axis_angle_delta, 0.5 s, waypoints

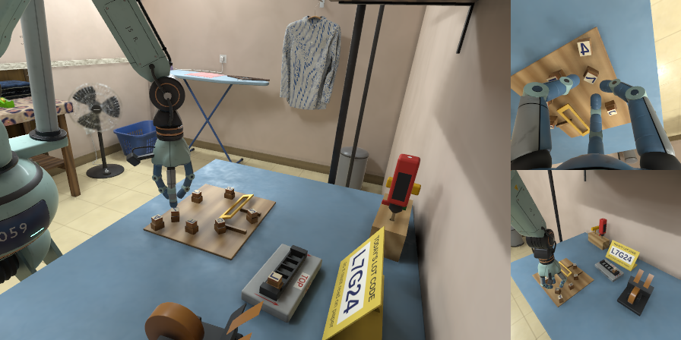R 330 216 72, 1 0 -100, -57 82 0, 28, tips 0 -36 146, 14 8 147, -13 8 147. Base. Camera 769 -322 442, -35 85 -40, 91 41 5

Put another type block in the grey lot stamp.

position: 0.0 0.0 -3.4; rotation: 0.19 0.23 0.95 0.6; gripper: 2.8; thumb: 0.0 0.0 0.0; index: 0.0 0.0 0.0; middle: 0.0 -0.1 0.0
base: 0.0 0.0 0.0
